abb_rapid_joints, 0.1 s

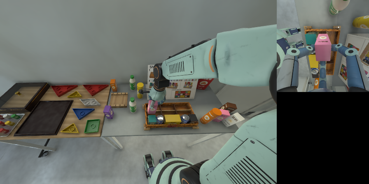R joints -8 1 124 1 46 44, 341 59 991, 0 4 -100, 80 -60 -3, 41, tips 0 -29 146, 25 15 146, -23 14 145. Torso joints 248. Base. Camera 50 199 1490, 62 -9 -78, -14 -99 0
MoveAbsJ [-8.1,0.6,124.1,1.4,46.0,43.8], vmax, fine, tool0;
g_MoveTo 40.8;
Set_thumb [0.0,-28.7,146.0];
Set_index [25.4,15.1,146.0];
Set_middle [-23.3,13.6,145.4];
Set_torso [247.9];
Set_base [0.0,0.0,0.0];

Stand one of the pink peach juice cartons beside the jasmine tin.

MoveAbsJ [-8.3,1.4,124.9,0.8,44.1,44.0], vmax, fine, tool0;
g_MoveTo 26.1;
Set_thumb [0.0,-16.9,141.3];
Set_index [10.4,3.1,139.0];
Set_middle [-10.1,6.4,140.0];
Set_base [-0.2,-0.1,0.0];
